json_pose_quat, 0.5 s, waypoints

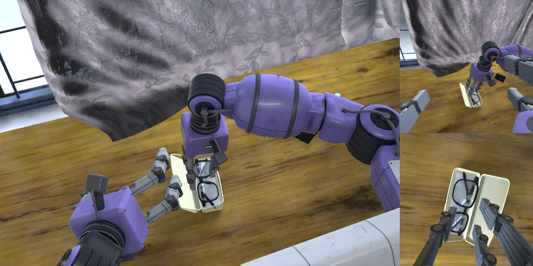R 632 99 59, 1 10 -99, 8 99 11, 38. L 450 250 351, 85 -36 -38, -24 -91 33, 128. Camera -138 239 1154, 62 -12 -78, -26 -96 -6
{"right": {"position": [0.632, 0.099, 0.059], "rotation": [0.003, 0.039, 0.998, 0.053], "gripper": 0.038}, "left": {"position": [0.450, 0.250, 0.351], "rotation": [0.208, 0.831, -0.017, 0.516], "gripper": 0.128}}

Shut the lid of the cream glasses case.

{"right": {"position": [0.632, 0.114, 0.070], "rotation": [0.003, 0.039, 0.998, 0.044], "gripper": 0.092}}
